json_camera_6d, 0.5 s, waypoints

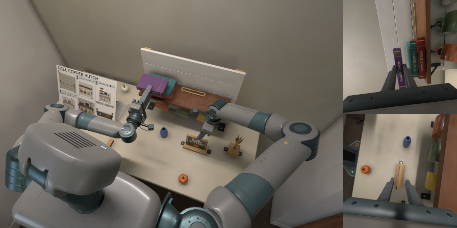R 156 104 1158, -18 49 85, 35 -78 52, 40. L -106 -121 1100, 33 -79 51, 4 56 83, 23. Base. Camera 1200, -2 -56 -83
{"right": {"position": [0.156, 0.104, 1.158], "rotation": [-0.919, -0.393, 0.034, 0.353, -0.778, 0.519], "gripper": 0.040}, "left": {"position": [-0.106, -0.121, 1.100], "rotation": [0.944, 0.247, -0.217, 0.045, 0.557, 0.829], "gripper": 0.023}, "base": [0.000, 0.000, 0.000]}

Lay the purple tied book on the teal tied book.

{"right": {"position": [0.156, 0.104, 1.158], "rotation": [-0.919, -0.393, 0.035, 0.353, -0.779, 0.519], "gripper": 0.040}, "left": {"position": [-0.086, -0.126, 1.124], "rotation": [0.938, 0.275, -0.213, 0.022, 0.563, 0.826], "gripper": 0.000}, "base": [-0.001, 0.000, -0.001]}
